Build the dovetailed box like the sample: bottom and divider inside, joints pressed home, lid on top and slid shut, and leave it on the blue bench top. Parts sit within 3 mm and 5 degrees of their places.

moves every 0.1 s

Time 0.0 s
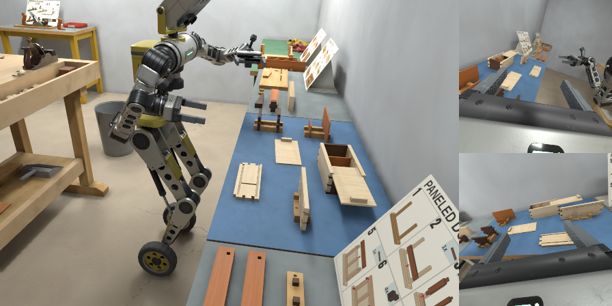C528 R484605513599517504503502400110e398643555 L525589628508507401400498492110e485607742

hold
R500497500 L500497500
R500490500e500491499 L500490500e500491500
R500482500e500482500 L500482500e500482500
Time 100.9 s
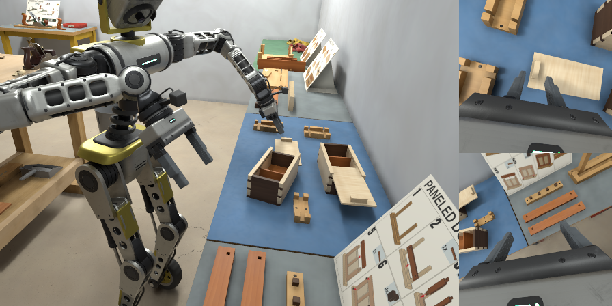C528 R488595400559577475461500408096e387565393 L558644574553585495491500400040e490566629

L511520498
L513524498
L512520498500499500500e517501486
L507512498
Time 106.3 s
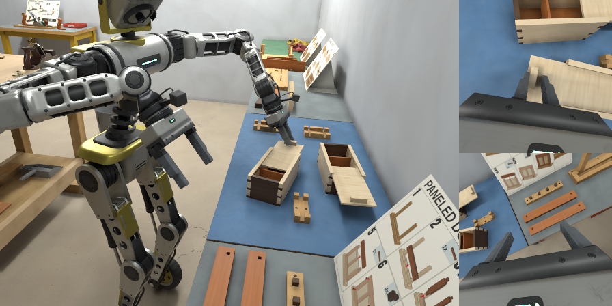C528 R488595400559577475461500408096e387565393 L559636527549585479460500408025e513563604

L483500462
L484500464e513500471
L486500468e511498473
L491499477
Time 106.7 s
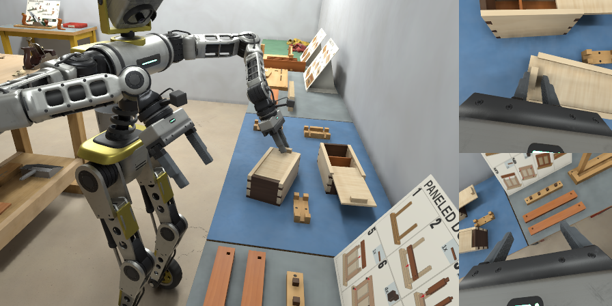C528 R488595400559577475461500408096e387565393 L552636513549585479460500408024e518563592

L494500486
L497500494
hold
hold
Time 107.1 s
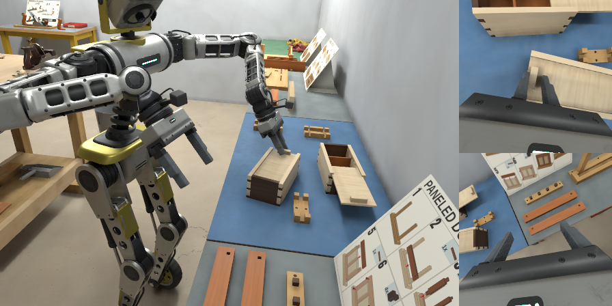C528 R488595400559577475461500408096e387565393 L551636510549585479460500408025e519563589

L500487499500501500535
L500475500499499500500
L500476501494491502500
L500486503488483504500
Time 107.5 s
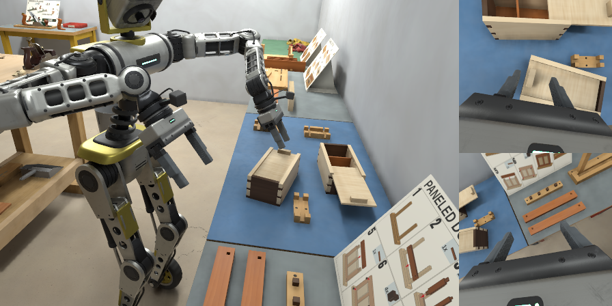C528 R488595400559577475461500408096e387565393 L551628510549584478468494405060e519560591

L501491507485478505500
L501492511483476506500
L501490516482475506500
L501488520483475506500
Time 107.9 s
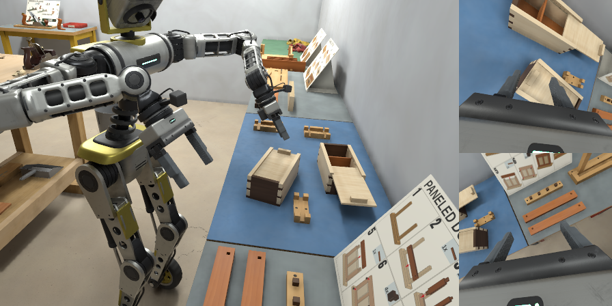C528 R488595400559577475461500408096e387565393 L552624516551582475505468405060e516562598

L502484524483474506500
L501481527483474506500
L501479530483475506500
L501477532483475506500
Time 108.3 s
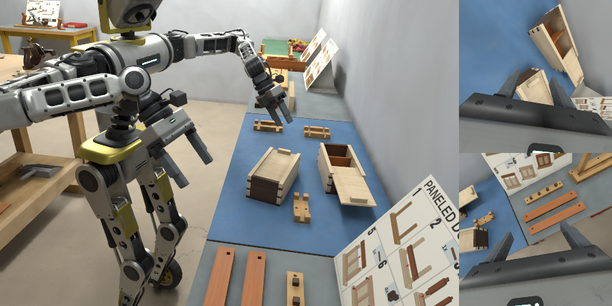C528 R488595400559577475461500408096e387565393 L552615528553580473542448425060e509563611

L501475532482475506500
L501473532482475506500
L501472533483475506500
L501473532483475506500
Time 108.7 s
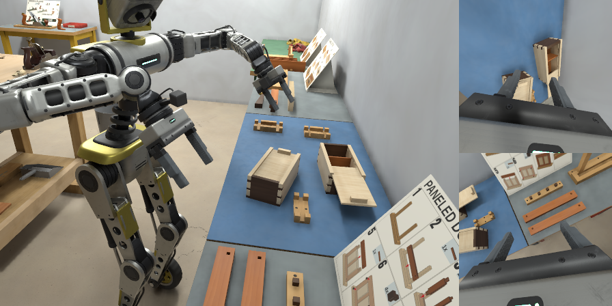C528 R488595400559577475461500408096e387565393 L552604542556578473569438462060e497562623

L501475529484476506500
L501478525485477505500
L501485517487481504500
L501492510491487503500
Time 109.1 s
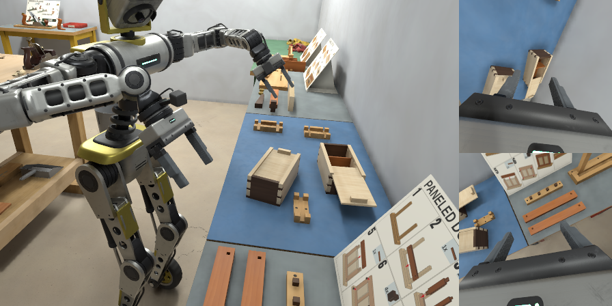C528 R488595400559577475461500408096e387565393 L553596552559576474579439499060e489562630

L500497504496493502500
hold
hold
hold
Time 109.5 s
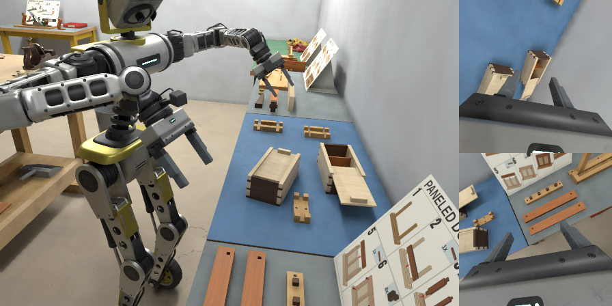C528 R488595400559577475461500408096e387565393 L553595552559577475580440504060e488562630

hold
hold
hold
hold
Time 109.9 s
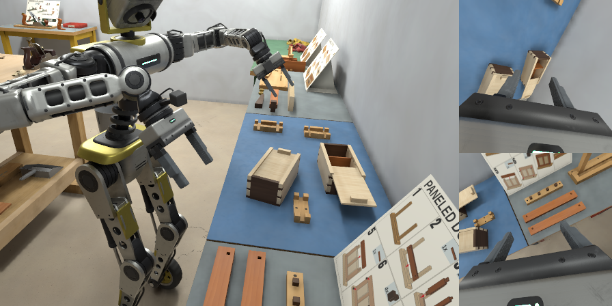C528 R488595400559577475461500408096e387565393 L553595552559577475580440503060e488562630

hold
hold
hold
hold
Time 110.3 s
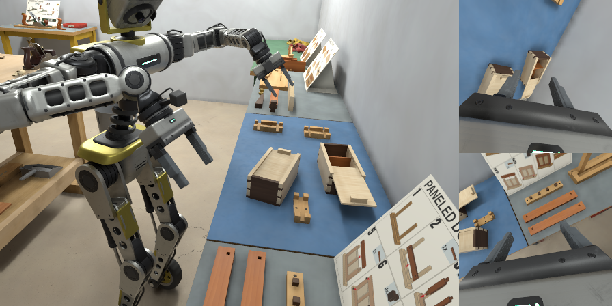C528 R488595400559577475461500408096e387565393 L553595552559577475580440503060e488562630

done
